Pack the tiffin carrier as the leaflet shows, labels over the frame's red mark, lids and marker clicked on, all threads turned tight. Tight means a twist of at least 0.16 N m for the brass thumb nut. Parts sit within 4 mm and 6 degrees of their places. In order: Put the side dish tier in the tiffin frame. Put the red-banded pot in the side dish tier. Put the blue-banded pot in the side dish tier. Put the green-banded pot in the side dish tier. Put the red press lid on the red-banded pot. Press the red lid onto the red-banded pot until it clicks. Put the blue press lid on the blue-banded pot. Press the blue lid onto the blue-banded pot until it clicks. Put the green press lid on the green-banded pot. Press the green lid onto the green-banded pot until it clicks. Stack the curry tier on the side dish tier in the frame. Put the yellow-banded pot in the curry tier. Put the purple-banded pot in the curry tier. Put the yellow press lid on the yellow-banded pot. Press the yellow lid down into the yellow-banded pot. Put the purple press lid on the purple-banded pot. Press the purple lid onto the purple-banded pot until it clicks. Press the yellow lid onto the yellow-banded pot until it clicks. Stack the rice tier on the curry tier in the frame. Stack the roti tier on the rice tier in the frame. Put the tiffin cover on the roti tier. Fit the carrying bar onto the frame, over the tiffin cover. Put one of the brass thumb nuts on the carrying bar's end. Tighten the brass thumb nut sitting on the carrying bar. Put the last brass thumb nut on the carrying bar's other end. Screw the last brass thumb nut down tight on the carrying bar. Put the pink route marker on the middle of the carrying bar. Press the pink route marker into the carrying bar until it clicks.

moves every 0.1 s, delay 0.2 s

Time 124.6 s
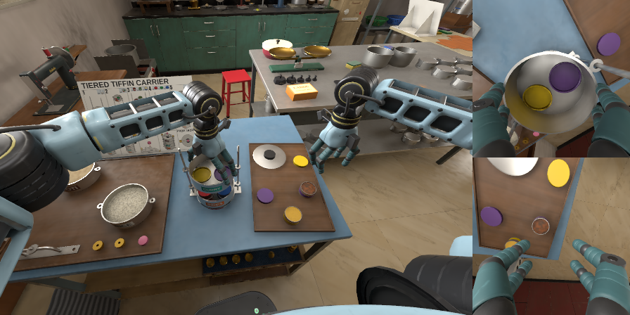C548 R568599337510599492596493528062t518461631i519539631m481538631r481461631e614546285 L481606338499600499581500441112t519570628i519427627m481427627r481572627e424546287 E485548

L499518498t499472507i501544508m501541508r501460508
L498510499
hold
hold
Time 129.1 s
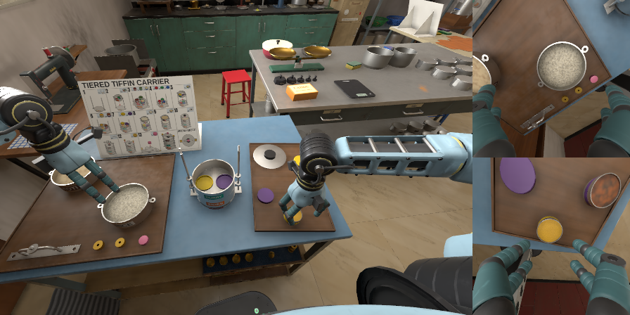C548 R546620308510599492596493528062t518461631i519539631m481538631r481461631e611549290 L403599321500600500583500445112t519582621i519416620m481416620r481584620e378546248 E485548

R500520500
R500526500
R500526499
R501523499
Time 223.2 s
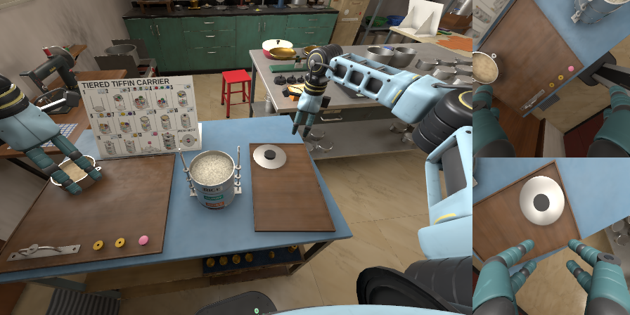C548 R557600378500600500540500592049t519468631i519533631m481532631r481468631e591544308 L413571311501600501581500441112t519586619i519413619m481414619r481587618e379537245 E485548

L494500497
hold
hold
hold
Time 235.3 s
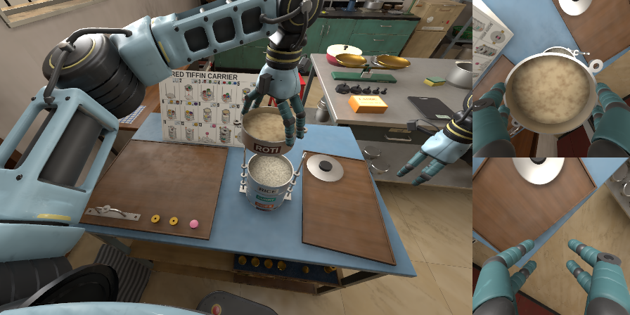C548 R624600328500600500581500559049t519468631i519533631m481532631r481468631e617544251 L520565338499600500563500423112t519570628i519428627m481427627r481572627e451529316 E516548

hold
hold
hold
hold
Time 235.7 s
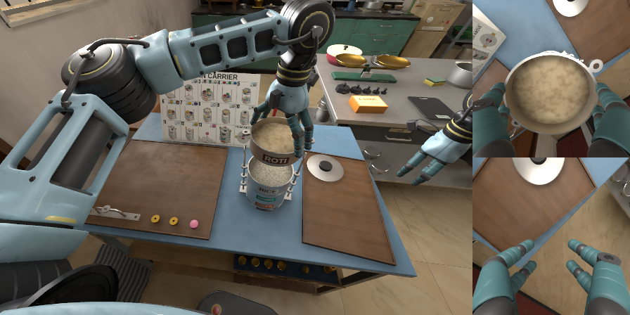C548 R624600328500600500581500559049t519468631i519533631m481532631r481468631e617544251 L526572336499600500563500422112t519570628i519428627m481427627r481572627e453531316 E516548

hold
hold
L497499500
hold
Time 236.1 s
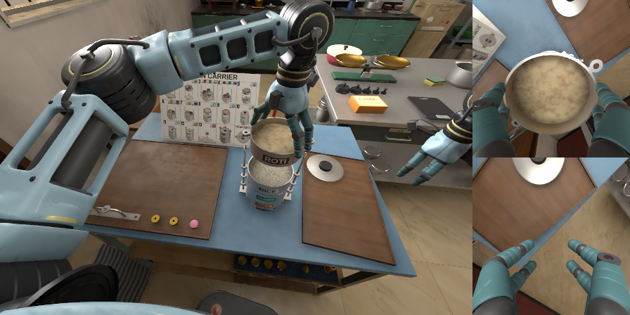C548 R624600328500600500581500559049t519468631i519533631m481532631r481468631e617544251 L526572336500600500562500422112t519570628i519428627m481427627r481572627e453531317 E516548

Lt499475506i501543507m501541507r501458507
hold
L498498499
hold
L498499499
L499509499
L499519500501499500500
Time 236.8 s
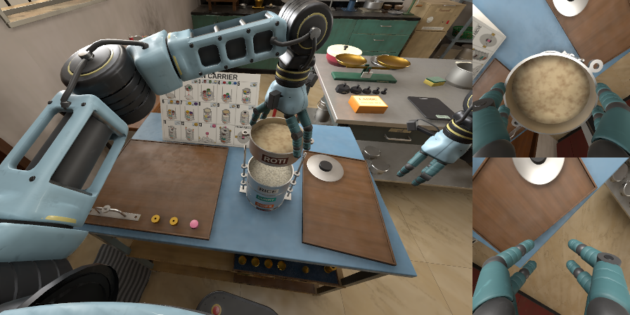C548 R624600328500600500581500559049t519468631i519533631m481532631r481468631e617544251 L525572336500600500562500422112t519570627i519428627m481427627r481572627e452531317 E516548

L500525500
L499523500
L499518499
L499513499
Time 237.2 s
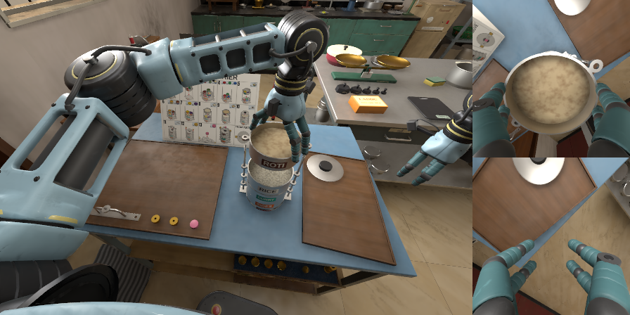C548 R624600328500600500581500559049t519468631i519533631m481532631r481468631e617544251 L526576337500600500563500422112t519570627i519428627m481427627r481572627e452534317 E516548

L499507498
hold
hold
hold
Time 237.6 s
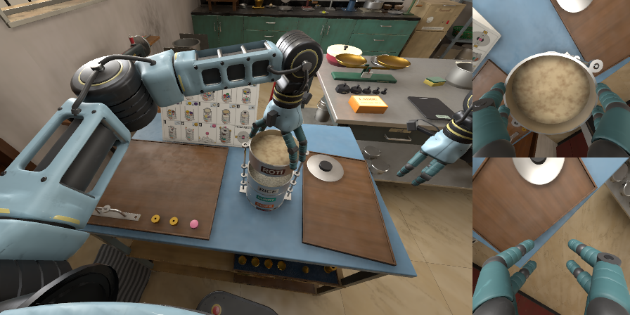C548 R624600328500600500581500559049t519468631i519533631m481532631r481468631e617544251 L526584337500600500563501423112t519570627i519428627m481427627r481572627e452536318 E516548

L498509499
L498519499t499474506i501543507m501540507r501458507
L499525499
L499522499
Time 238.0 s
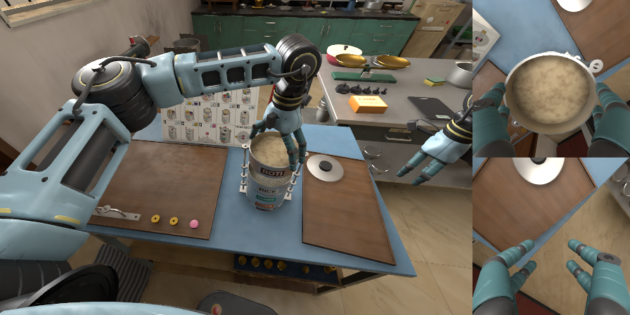C548 R624600328500600500581500559049t519468631i519533631m481532631r481468631e617544251 L526586337500600500563501422112t519570627i519428627m481427627r481572627e451537318 E516548

L499516499
L498511499
L498506499
hold
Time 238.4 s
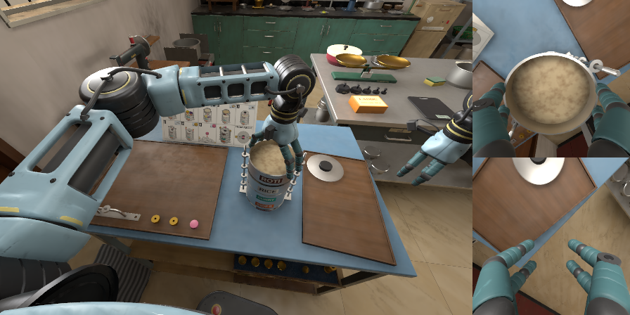C548 R624600328500600500581500559049t519468631i519533631m481532631r481468631e617544251 L526593336500600500563501422112t519570627i519428627m481427627r481572627e451540319 E516548

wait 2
Lt499487505i500522507m500520507r500479507
Lt500501500i500501500m500501500r500501500
Lt500502499i500498499m500498499r500502499
Lt500503497i500496497m500496497r500504497
Lt500511493i500488493m500489493r500511493
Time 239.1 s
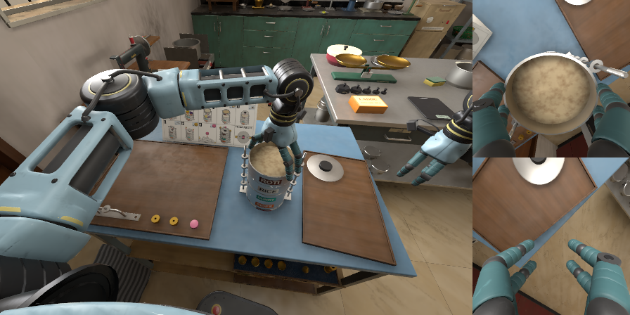C548 R624600328500600500581500559049t519468631i519533631m481532631r481468631e617544251 L526595337500600500563500422112t519572627i519426626m481426626r481574626e451541319 E516548

Lt500514492i500487492m500488493r500511493
Lt500510495i500491495m500491495
L499499499
L499489499i500499499m500499499r500502499
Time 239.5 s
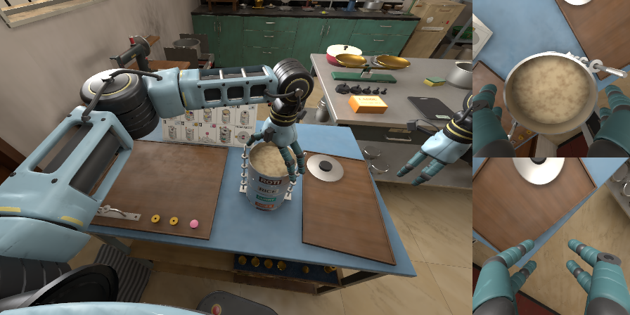C548 R624600328500600500581500559049t519468631i519533631m481532631r481468631e617544251 L526595337500600500563501422112t519584620i519415620m481416620r481584620e451541319 E516548

L498475499
L494460500e498479496
L487450501e494476496
L472454502
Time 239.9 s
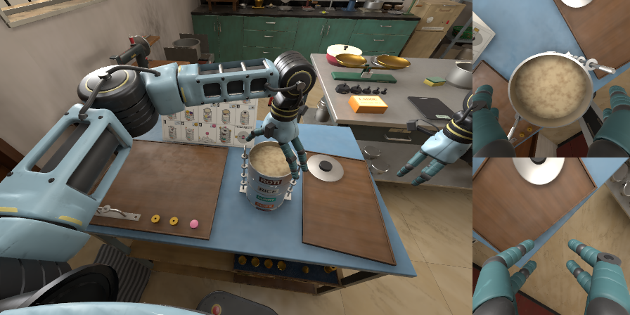C548 R624600328500600500581500559049t519468631i519533631m481532631r481468631e617544251 L526590337500600500563500422112t519586619i519414619m481414619r481586619e451540319 E516548

L457464503
L441478506
L430487507
L424492508
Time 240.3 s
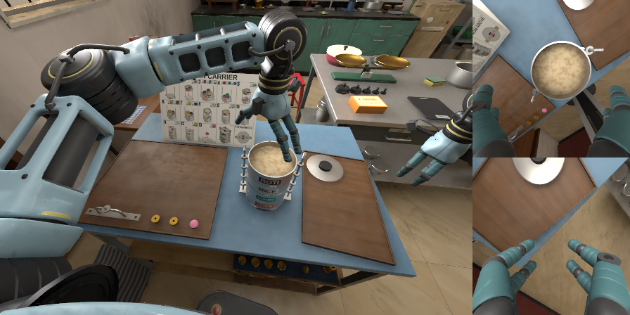C548 R624600328500600500581500559049t519468631i519533631m481532631r481468631e617544251 L518576338500600501563501422112t519586619i519414619m481414619r481587619e444533318 E516548

L422494507
L422495507
L423496507
L426496507e451507474
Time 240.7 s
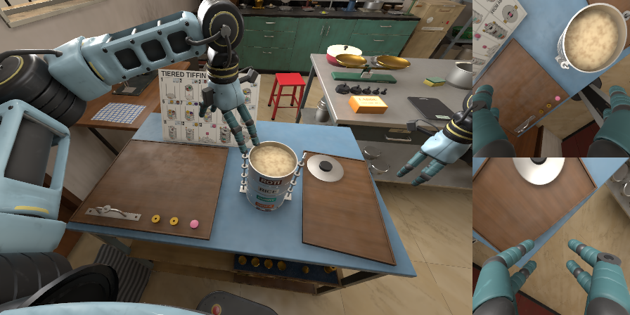C548 R624600328500600500581500559049t519468631i519533631m481532631r481468631e617544251 L494572340501600501563500422112t519586619i519414619m481414619r481587619e423534315 E516548

L430496507e458506474
L442497505499500501500
L457497504
L474499502
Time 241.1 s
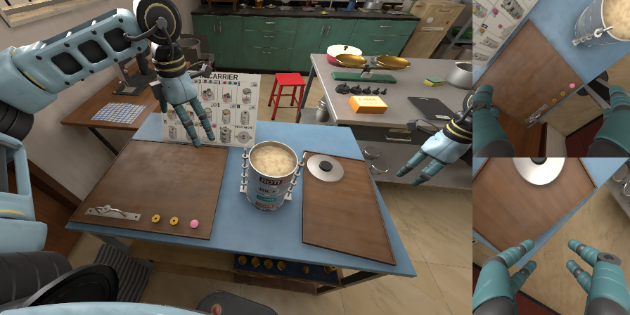C548 R624600328500600500581500559049t519468631i519533631m481532631r481468631e618544251 L465570344501600501563500422112t519586619i519414619m481414619r481587619e404537306 E516548

hold
hold
hold
hold
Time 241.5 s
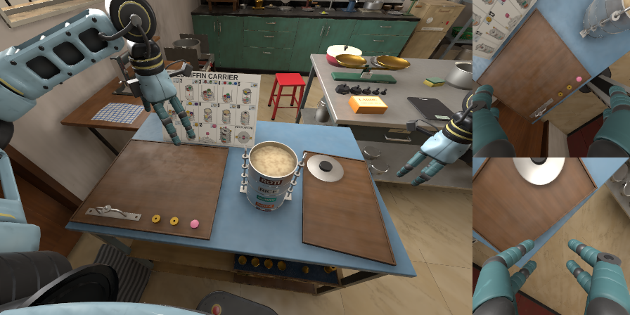C548 R624600328500600500581500559049t519468631i519533631m481532631r481468631e618544251 L457570345500600500563500422112t519586619i519414619m481414619r481587619e398539301 E516548

hold
L500499499
L501499499
hold
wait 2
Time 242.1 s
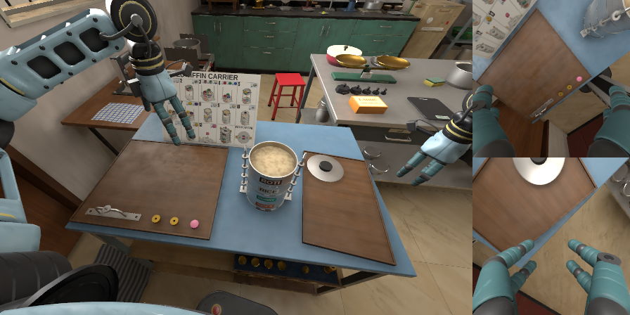C548 R624600328500600500581500559049t519468631i519533631m481532631r481468631e617544251 L457570345500600500563500422112t519586619i519414619m481414619r481587619e398539301 E516548

hold
B500494508
B502483524
B503471542
B504463554
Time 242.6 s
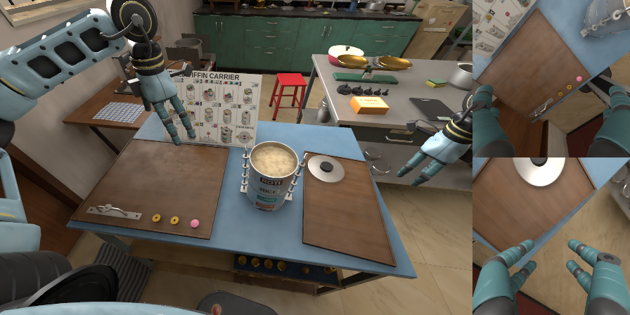C548 R624599328500600500581500559049t519468631i519533631m481532631r481468631e618544250 L457570345500600500563500422112t519586619i519414619m481414619r481587619e399539302 E516548

B504460556
B504464550
B503475536
B501489517
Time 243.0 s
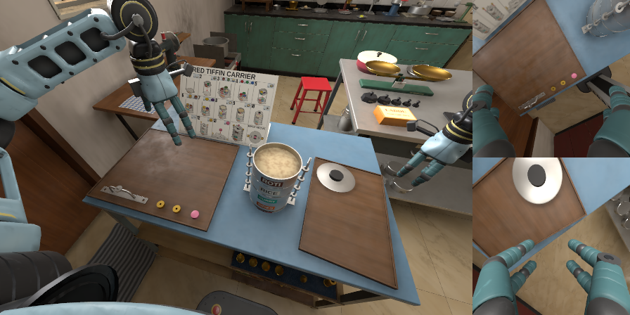C548 R624600328500600500581500559049t519468631i519533631m481532631r481468631e615544249 L457570345500600500563500422112t519586619i519414619m481414619r481587619e397539304 E516548

hold
hold
hold
hold
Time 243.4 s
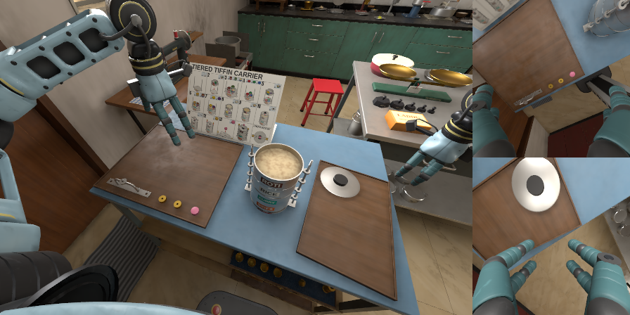C548 R624600328500600500581500559049t519468631i519533631m481532631r481468631e617544251 L456570345500600500563500422112t519586619i519414619m481414619r481587619e398539301 E516548

hold
hold
hold
hold
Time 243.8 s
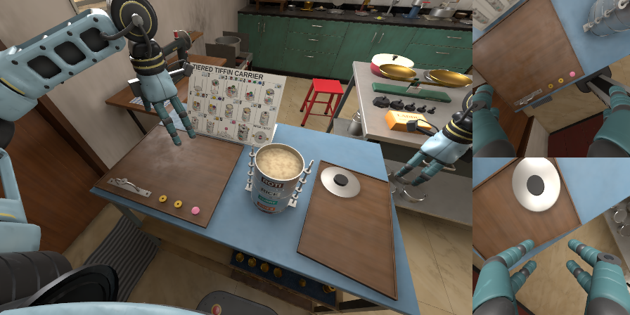C548 R624600328500600500581500559049t519468631i519533631m481532631r481468631e617544251 L457570345500600500563500422112t519586619i519414619m481414619r481587619e398539301 E516548

hold
hold
R490507506500501500500
R478516514500502500500
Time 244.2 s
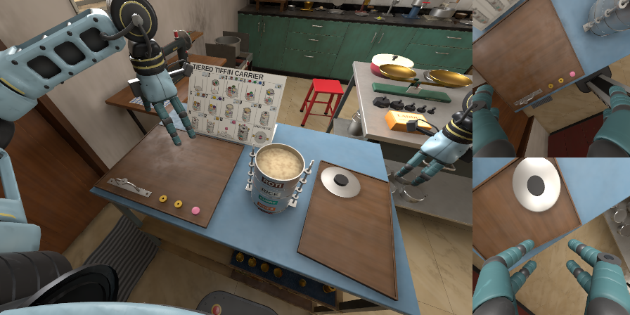C548 R624600328500600500581500559049t519468631i519533631m481532631r481468631e618544251 L457570345500600500563500422112t519586619i519414619m481414619r481587619e398539301 E516548

R463528525500504500500
R453535532500505500500
R448539535500506500500
R448538534501506500500
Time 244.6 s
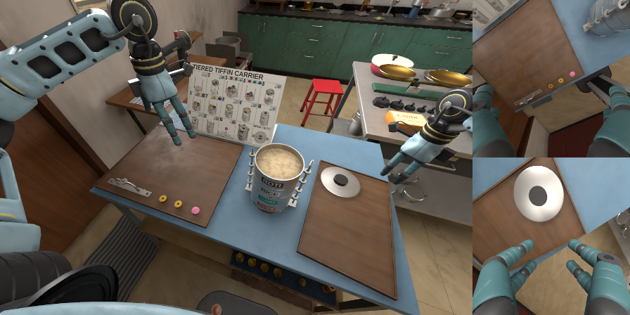C548 R616606334500600500583500556049t519468631i519533631m481532631r481468631e615546256 L457570345500600500563500422112t519586619i519414619m481414619r481587619e398539302 E516548

R457531528
R468522520501503500500
R482512510
R492505504
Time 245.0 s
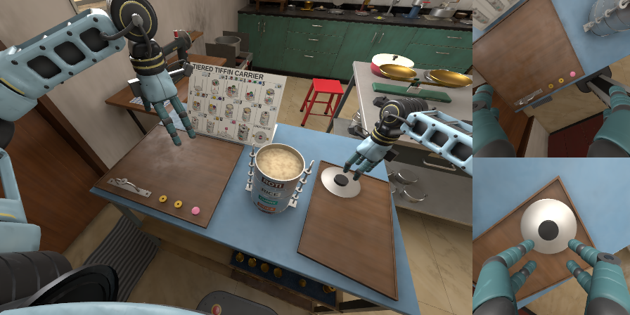C548 R599619345500600499586501551049t519468631i519533631m481532631r481468631e605552268 L457570345500600500563500422112t519586619i519414619m481414619r481587619e398539301 E516548

hold
R500500499501500500500
hold
hold
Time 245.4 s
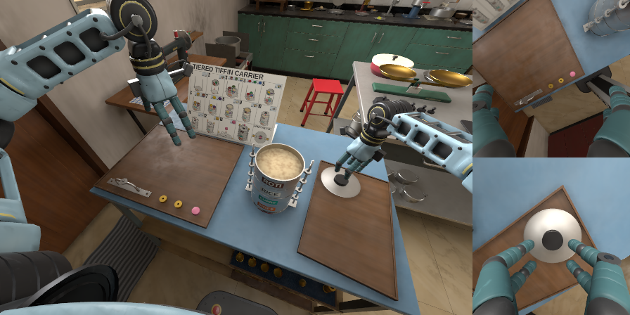C548 R596621347500600499587500550049t519468631i519533631m481532631r481468631e601554272 L457570345500600500563500422112t519586619i519414619m481414619r481587619e398539301 E516548

hold
R502511499
R502522499
R502530499
R502530500
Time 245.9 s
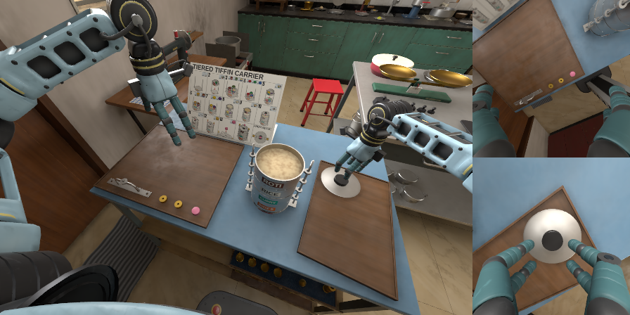C548 R596622347500600500587500550049t519468631i519533631m481532631r481468631e601554272 L457570345500600500563500422112t519586619i519414619m481414619r481587619e398539301 E516548

R501526500
R500522499
R500514498
R500506498
